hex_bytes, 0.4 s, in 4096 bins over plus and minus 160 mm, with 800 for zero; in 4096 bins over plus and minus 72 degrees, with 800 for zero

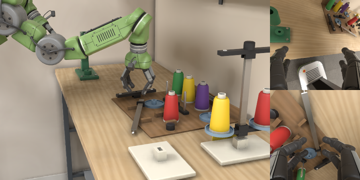R 8 395 1236, -2 98 20, -96 -7 29, 37, tips 18 -27 147, 18 26 147, -18 26 147, -18 -26 147. L -371 305 1646, 62 76 -20, 13 -35 -93, 126, tips 18 74 147, 18 -74 147, -18 -74 147, -18 74 147. Base. Camera 516, 0 31 95, 100 1 0

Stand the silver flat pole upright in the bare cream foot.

7D481099584A8FF720AAE8008008008008008008008008008008008007FF7FC7FF800800800000800800800800800800800800800800800800800800800
